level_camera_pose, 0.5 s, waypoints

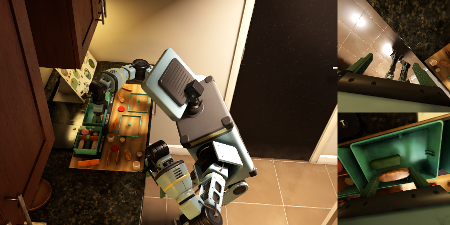R -298 1401 1467, 1 100 0, 3 0 100, 80. L 17 1238 906, 0 100 0, -50 0 86, 110. Base. Camera 1446, 4 67 74, 100 -6 0
R426850617501600500503500600080 L504809477500600500450500586110 B500500500

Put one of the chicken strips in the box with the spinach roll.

R426854617500600500503500600079
